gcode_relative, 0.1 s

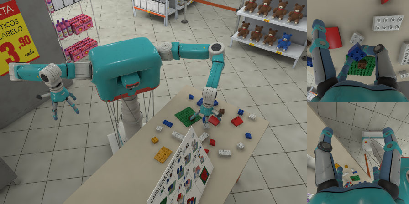R 327 -393 326, 0 0 -100, -70 71 0, 126, tips 0 -73 123, 72 0 123, 0 72 123, -72 0 123. L 481 344 67, 1 1 -100, 90 -44 0, 25, tips 0 17 122, 85 0 117, 0 -21 122, -85 0 117. Base. Camera 1241 -261 1137, -67 24 -70, 37 93 -3

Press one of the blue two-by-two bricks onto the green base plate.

T2 G91 G1 X-15.4 Y-15.4 Z0.0 A-0.1 B-0.1 C7.9 S10.2
T2 M100 (index) -1.9 0.0 0.2
T2 M100 (ring) 1.2 0.0 0.7
